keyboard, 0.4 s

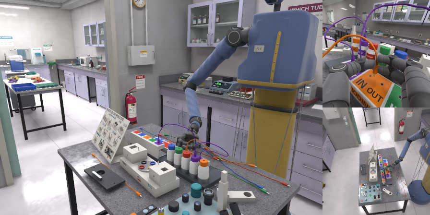R 148 578 1198, -27 5 -96, -96 -11 26, 3, tips 0 -13 158, 15 10 159, -15 14 160. Base. Camera 690, 0 27 96, 100 1 0

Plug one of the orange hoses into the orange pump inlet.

> d6 f2 s4 x3
